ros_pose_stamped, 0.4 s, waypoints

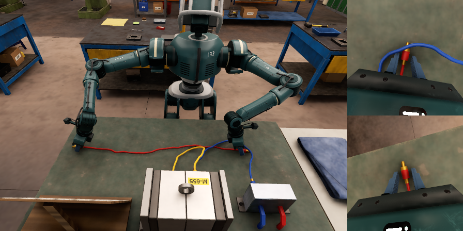R 440 -584 866, -1 -45 -89, -100 2 0, 34. L 441 224 865, 7 40 -91, 99 -17 0, 32. Base. Camera 1055 -123 1639, -74 1 -67, -1 100 2
right_pose: {position: {x: 0.4397, y: -0.5842, z: 0.8660}, orientation: {x: 0.679, y: -0.696, z: 0.164, w: 0.165}}
right_gripper: {position: 0.0338}
left_pose: {position: {x: 0.4413, y: 0.2241, z: 0.8651}, orientation: {x: -0.747, y: -0.631, z: -0.159, w: 0.134}}
left_gripper: {position: 0.0318}
base: {forward: 0.0000, left: 0.0000, turn_left: 0.000}

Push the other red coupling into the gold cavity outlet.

right_gripper: {position: 0.0000}
left_pose: {position: {x: 0.4429, y: 0.2301, z: 0.8640}, orientation: {x: -0.746, y: -0.631, z: -0.164, w: 0.135}}
left_gripper: {position: 0.0000}
base: {forward: -0.0001, left: 0.0001, turn_left: 0.000}
